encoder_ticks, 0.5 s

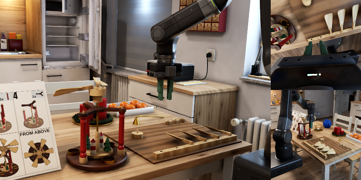R joints -32 26 95 2 61 43, 449 176 212, -3 1 -100, -19 -98 0, 25. Torso joints 425. Base. Camera -440 918 449, 81 -56 -18, -56 -83 3
1679,2345,3123,2066,2740,2532,25,425,0,0,2048

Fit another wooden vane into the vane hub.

1766,2402,3274,2069,2543,2351,25,425,0,0,2048
